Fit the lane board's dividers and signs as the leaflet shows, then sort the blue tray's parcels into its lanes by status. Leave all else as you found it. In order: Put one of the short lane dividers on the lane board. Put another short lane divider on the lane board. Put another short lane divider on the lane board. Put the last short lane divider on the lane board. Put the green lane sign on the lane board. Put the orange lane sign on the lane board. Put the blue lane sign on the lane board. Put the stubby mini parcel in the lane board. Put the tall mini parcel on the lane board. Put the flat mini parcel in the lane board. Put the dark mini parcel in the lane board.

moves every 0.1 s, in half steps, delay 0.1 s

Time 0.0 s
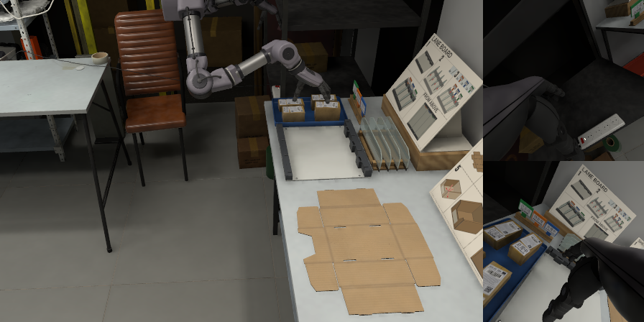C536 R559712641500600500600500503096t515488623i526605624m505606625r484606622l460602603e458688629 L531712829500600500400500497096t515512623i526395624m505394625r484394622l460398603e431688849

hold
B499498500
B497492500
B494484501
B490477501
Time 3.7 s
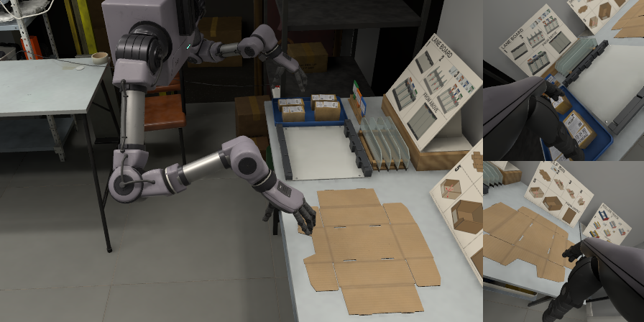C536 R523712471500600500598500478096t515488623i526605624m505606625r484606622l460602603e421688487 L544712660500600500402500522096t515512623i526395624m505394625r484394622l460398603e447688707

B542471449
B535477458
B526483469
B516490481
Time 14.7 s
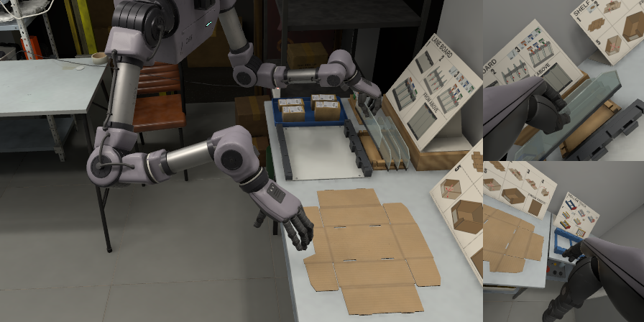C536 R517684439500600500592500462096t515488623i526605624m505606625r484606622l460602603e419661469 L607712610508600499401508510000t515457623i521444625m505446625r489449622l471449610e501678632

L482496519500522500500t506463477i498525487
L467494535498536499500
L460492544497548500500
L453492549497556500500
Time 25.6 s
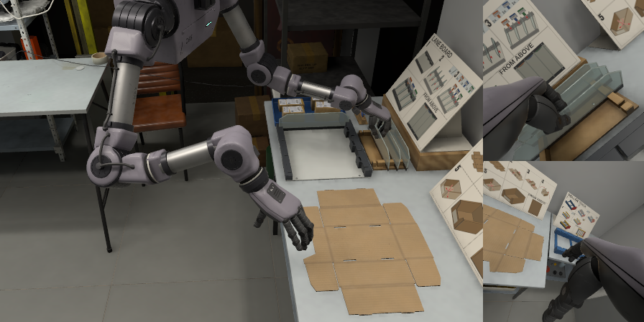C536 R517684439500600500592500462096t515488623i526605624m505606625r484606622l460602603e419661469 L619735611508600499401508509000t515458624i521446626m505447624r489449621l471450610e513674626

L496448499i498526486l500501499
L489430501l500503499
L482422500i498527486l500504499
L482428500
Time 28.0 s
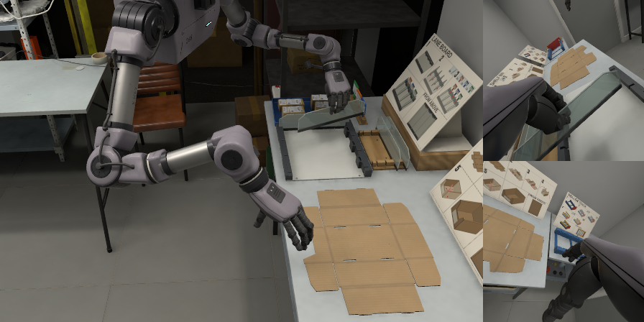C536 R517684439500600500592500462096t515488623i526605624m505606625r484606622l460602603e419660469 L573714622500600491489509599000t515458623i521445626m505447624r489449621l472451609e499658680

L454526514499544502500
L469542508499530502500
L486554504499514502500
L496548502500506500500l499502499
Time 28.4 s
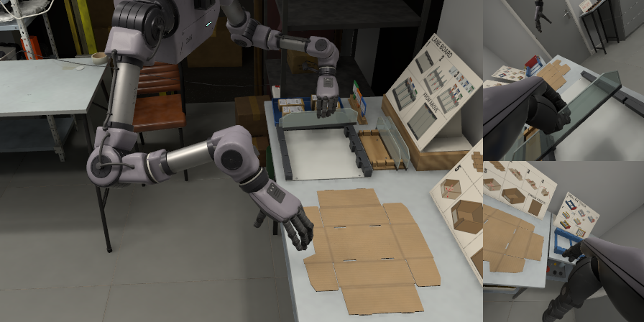C536 R517684439500600500592500462096t515488623i526605624m505606625r484606622l460602603e419661469 L566721624498600491511509599000t515458623i521445626m505447624r489449621l472451609e499660679

L499532502502502501500l499502499
L500516500l499503499
L500506500l499503499
Ll499503499
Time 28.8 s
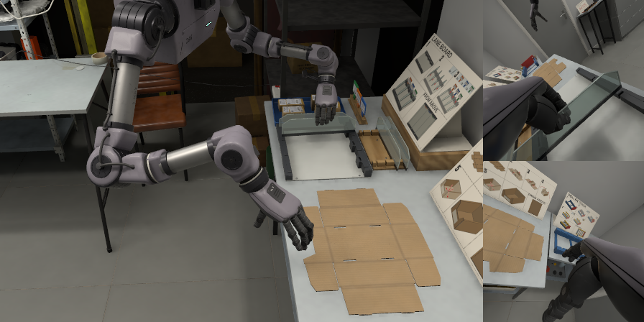C536 R517684439500600500592500462096t515488623i526605624m505606625r484606622l460602603e419661469 L566727624497600491513509599000t515458623i521445626m505447624r489449621l472451609e498664673

Ll499502499
Ll499502499
Ll499502499
Ll499502499
Ll499501500
Ll498501500
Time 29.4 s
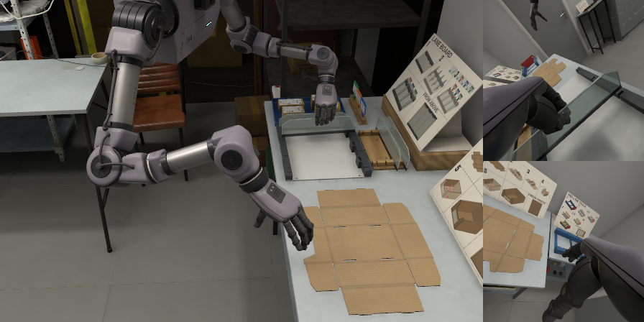C536 R517684439500600500592500462096t515488623i526605624m505606625r484606622l460602603e419661469 L566727625497600491513509599000t515458623i521445626m505447624r489449621l472451609e498664673

L503500500499500502500l499502499
L503502500497502503500l499503499
L501506498i498529484l499502499
L500510500499502502500l498501500
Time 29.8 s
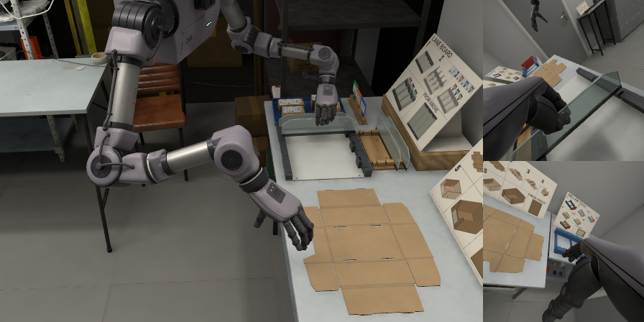C536 R517684439500600500592500462096t515488623i526605624m505606625r484606622l460602603e419661469 L566728624496599490514510599000t515458623i521445626m505447624r489449621l472451609e499664672

L500510500l498501500
L502510501l498501500
L502510501l499502499
L503508500t507463477l499502499
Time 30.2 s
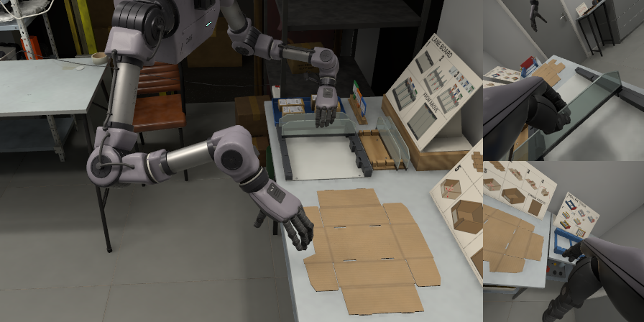C536 R517684439500600500592500462096t515488623i526605624m505606625r484606622l460602603e419661469 L566730625495599490514511598000t515458623i521445626m505447624r489449621l471451609e500665671

L504508498l498502499
L503508500r500502499l498501500
L503508500l498500500
L502510501l498501500
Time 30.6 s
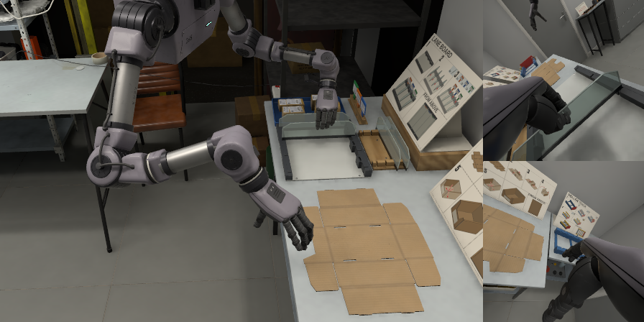C536 R517684439500600500592500462096t515488623i526605624m505606625r484606622l460602603e419661469 L567732624495599490514511598000t515458623i521445626m505447624r489449621l471451609e500666669

L500510500t506463477l498501500
L500510500l498501500
L500510500l498501500
L500510500l498501500
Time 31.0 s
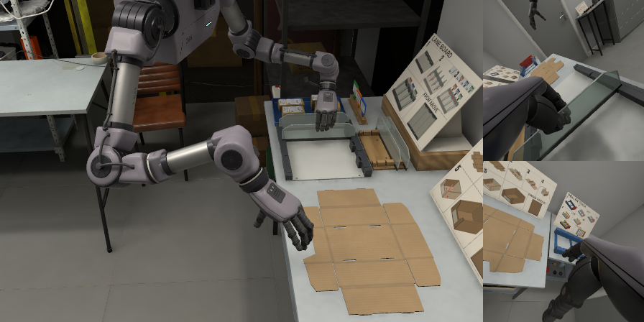C536 R517684439500600500592500462096t515488623i526605624m505606625r484606622l460602603e419661469 L567734624495599490514511598000t515458623i521445626m505447624r489449621l471451609e500667668

L500510500l498501499
L500508500l498502499
L500508500l498501500
L500510500l498500500
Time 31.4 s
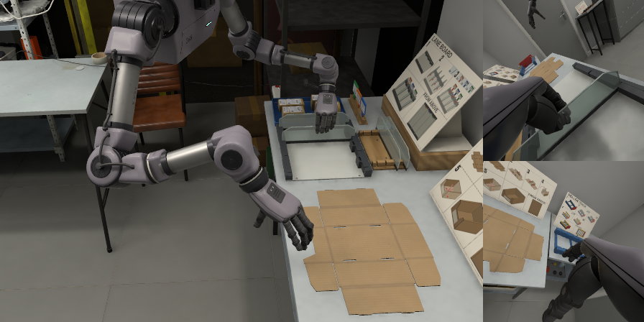C536 R517684439500600500592500462096t515488623i526605624m505606625r484606622l460602603e419661469 L567737624495599490514511598000t515458623i521445626m505447624r489449621l471451608e500667666

L500510500l498500500
L500508500l498501500
L500500500l498500500
hold
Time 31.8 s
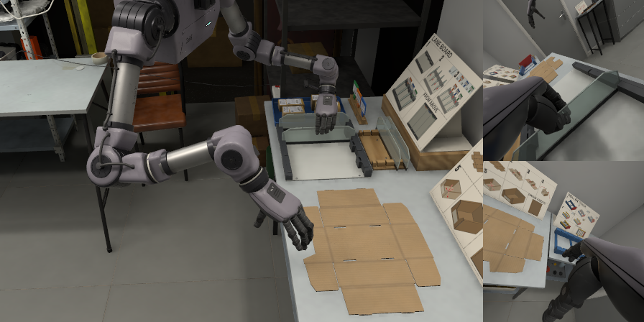C536 R517684439500600500592500462096t515488623i526605624m505606625r484606622l460602603e419661469 L567737624495599490514511598000t515458623i521445626m505447624r489449621l471450608e500668666

hold
L500500500
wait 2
Lt503478490i499517493m500506498r500501500
L500500500500498500500t500498500i500502500m500501500r500501500
L500500500500496500500t500501500i500499500m500499500r500499500l500499500
L500502500502494501500
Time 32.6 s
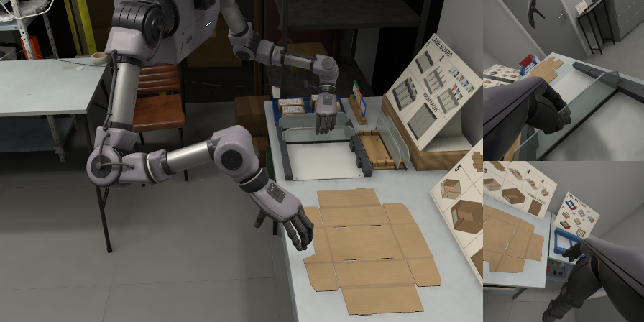C536 R517684439500600500592500462096t515488623i526605624m505606625r484606622l460602603e419660469 L567737624495599490513511599000t515460624i521445627m505447625r489449621l471450608e500667666

L500502500502492501500t500500499i500499499m500499499r500499500l500498500
L500500500500492500500m500499499r500498500
L500496500498492499500t500503500i500496500m500495500r500495500l499495500
L500490500498492499500t500507500i501494499m500494500r499492500l499493501
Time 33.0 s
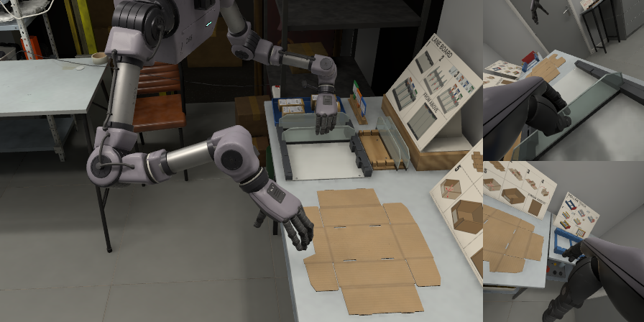C536 R517684439500600500592500462096t515488623i526605624m505606625r484606622l460602603e419661469 L567737624496599490507510599002t515461624i521443626m505445624r489446621l471448608e498667668

L500474500500492500500i500496500m500496501l498492501
L503456500500492500500t500504501l499494501
L515448497500486500500
L531448495500476500500i500501500
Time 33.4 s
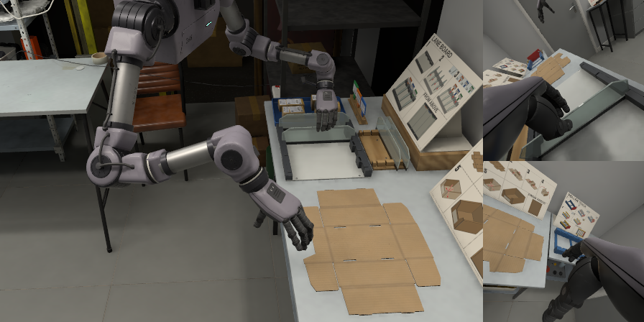C536 R517684439500600500592500462096t515488623i526605624m505606625r484606622l460602603e419660469 L568730624497599490500510599014t515467624i522438626m505440625r488439621l469439609e497664674

L549464489502462501500
L564482486502450501500
L575494483501444498500
L578496482501442498500
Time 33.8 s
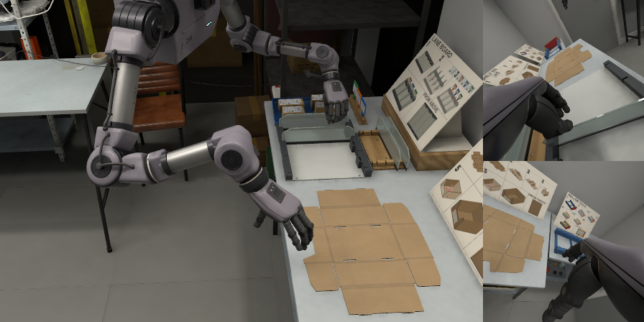C536 R517684439500600500592500462096t515488623i526605624m505606625r484606622l460602603e419661469 L579723622499599490470509595013t515467625i522439626m505440625r488439622l469438609e499665671

L579498481501440498500
L579498481503440497500
L579498481504440498500
L579498481504440498500
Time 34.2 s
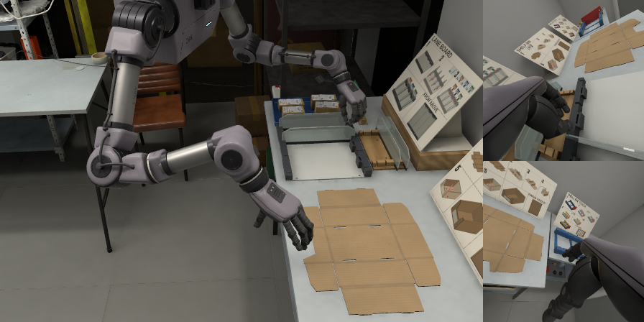C536 R517684439500600500592500462096t515488623i526605624m505606625r484606622l460602603e419661469 L597722618503600491431509572013t515467625i522439626m505440625r488439622l469438609e502671657

L579496481504440498500
L578498482504440498500
L579498481504440498500
L576500481504442498500
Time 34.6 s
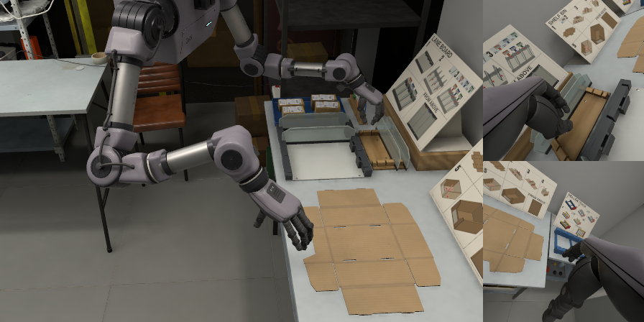C536 R517684439500600500592500462096t515488623i526605624m505606625r484606622l460602603e419661469 L614722615506600495406507535013t515467625i522439626m505440625r488439622l469438609e511674637

L570506483504448498500
L555514484504458498500
L532524490503474500500
L514528493503488500500
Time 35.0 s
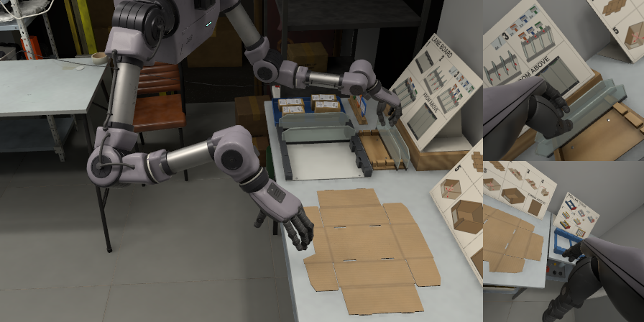C536 R517684439500600500592500462096t515488623i526605624m505606625r484606622l460602603e419661469 L628724611507600499400507500013t515467625i522439626m505440625r488439622l469438609e521669624

L504520498
L501510498
hold
hold
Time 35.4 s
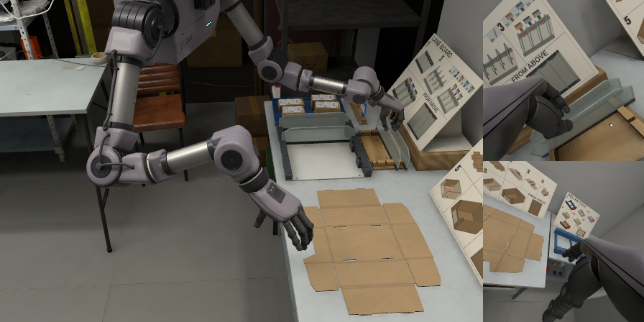C536 R517684439500600500592500462096t515488623i526605624m505606625r484606622l460602603e419661469 L629727611507600500400507497013t515467625i522439626m505440625r488439622l469438609e522669622

hold
L497510500
L496520502
L492522501
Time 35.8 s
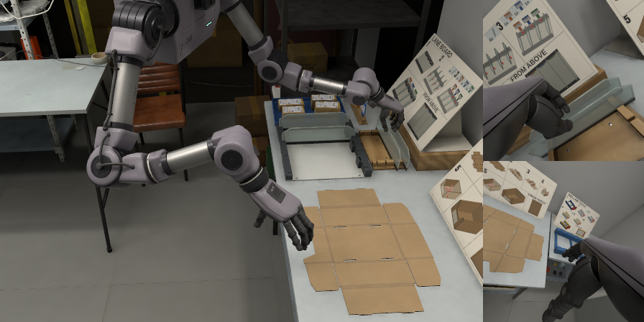C536 R517684439500600500592500462096t515488623i526605624m505606625r484606622l460602603e419661469 L629729611507600500400507497013t515467625i522439626m505440625r488439622l469438609e522669622

L490520499
L490522499
L492522501
L496520499
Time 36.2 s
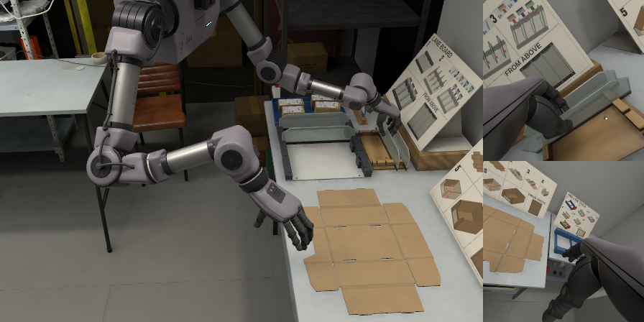C536 R517684439500600500592500462096t515488623i526605624m505606625r484606622l460602603e419661469 L627734611507600500400507497013t515467625i522439626m505440625r488439622l469438609e521669621

L500516500
L500508500
hold
Lm500499500
hold
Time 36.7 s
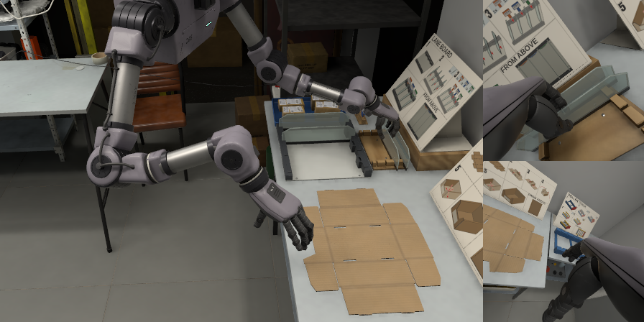C536 R517684439500600500592500462096t515488623i526605624m505606625r484606622l460602603e419661469 L627736611508600500400508497014t515467625i522439626m505439625r488439622l469438609e521669621

Lt500497500i500503500m500502500r500502500l500502500
L502502501t500494500i499506500m500505500r500505500l501505500
L502502501500504500500t500494500i499506500m500505500l501505500
L502500501500506500500t500494500i499507500m500505500r500505500l501506500
L500498500500506500500t500495500i500502499m500505500r500505500l501505500
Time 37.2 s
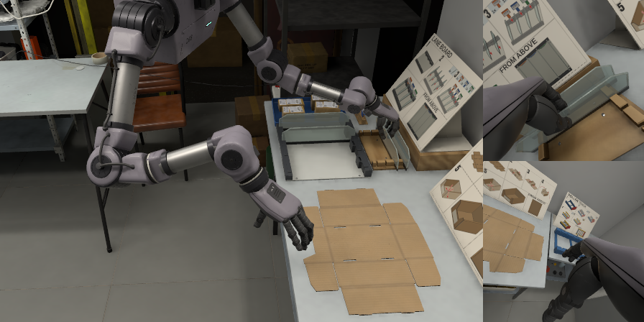C536 R517684439500600500592500462096t515488623i526605624m505606625r484606622l460602603e419661469 L627736611508600500400508499003t515462625i521444626m505443626r488443622l470443609e521669621

L500500500500508500500t500496500m500503500r500505500l501504500
L500502500500510500500t502483493i499513495m500504497r501507500l501505500
L503500500500510500500t504467482i498521491m500508494r500505498
L503500500500508500500t507457472i498527487m500512493r501507497
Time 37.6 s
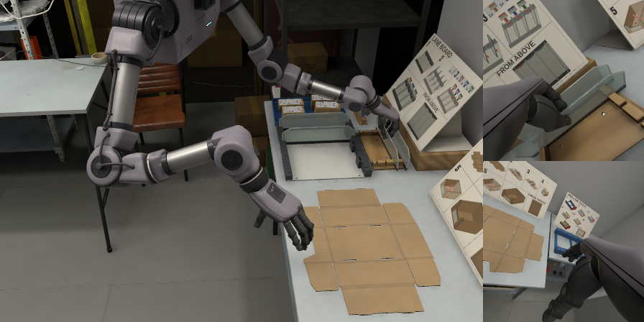C536 R517684439500600500592500462096t515488623i526605624m505606625r484606622l460602603e419661469 L627736611508600500400508506000t515459624i521446626m505447625r489448622l471450610e522669622

L501494498500506500500m500510495r501507497
L500484500500504500500i498527486m500510495l500503499
L499466502t507459474
L494448500r501507497l500503499
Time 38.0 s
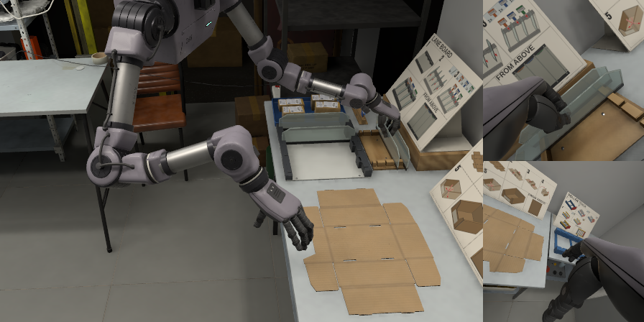C536 R517684439500600500592500462096t515488623i526605624m505606625r484606622l460602603e419660469 L628732611508600499401508510000t515458624i521446626m505447625r489449622l471451609e521669624

L487430500
L483420499
L482426500499500502500
L486444501
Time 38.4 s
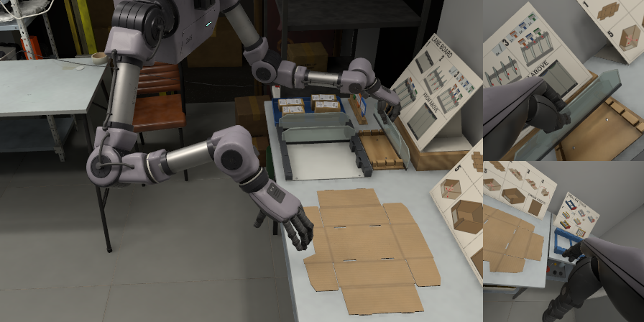C536 R517684439500600500592500462096t515488623i526605624m505606625r484606622l460602603e419660469 L624717611508600499401508509000t515458624i521446626m505447624r489450622l472452609e516672628

L493468499
hold
hold
hold
L490498499500510500500
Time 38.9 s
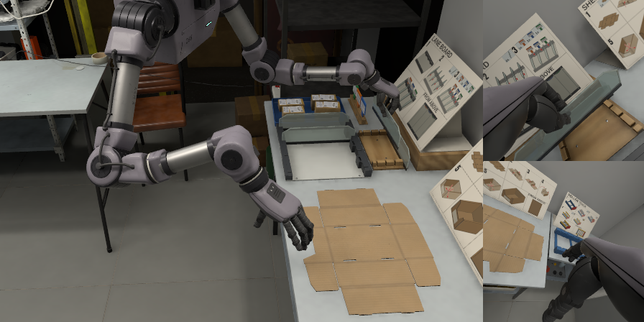C536 R517684439500600500592500462096t515488623i526605624m505606625r484606622l460602603e419660469 L623713611507600499401507509000t515458624i521446626m505447624r489450622l472452609e516672629

L475496495500522500500
L457494492500536500500r501507497l499501500
L444494489499548502500l499501500
L434492488499556502500l499501500
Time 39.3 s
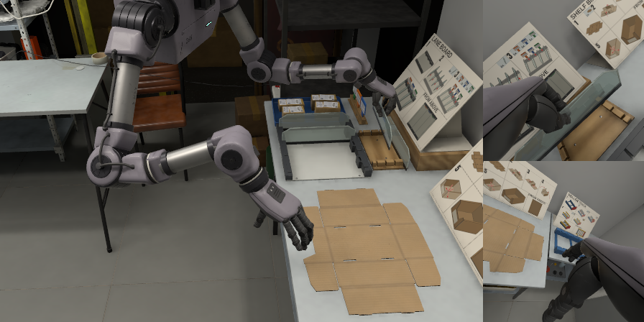C536 R517684439500600500592500462096t515488623i526605624m505606625r484606622l460602603e419660469 L616712610507600498405507529000t515458624i521446626m505447624r489450622l472452609e510674636

L431492489499560502500m500509496l499501499
L431496486499560502500l499501499
L432502484499560502500r501507496l499501500
L431504486499560502500l498500500
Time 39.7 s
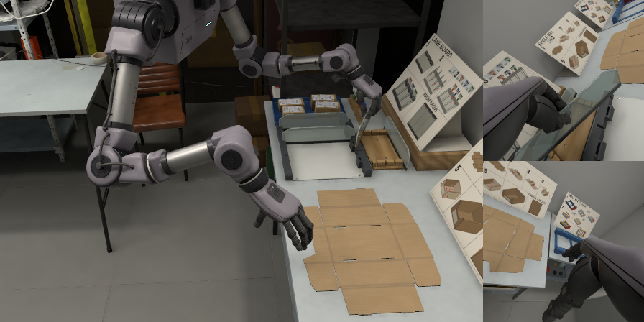C536 R517684439500600500592500462096t515488623i526605624m505606625r484606622l460602603e419660469 L603711607505600496423507563000t515458624i521446626m505447625r489450622l472452609e505674645

L431506486497560503500l498501500
L432506487497558503500t508459473l498501500
L435506487499558502500l498501500
L434506486499560502500l498502499
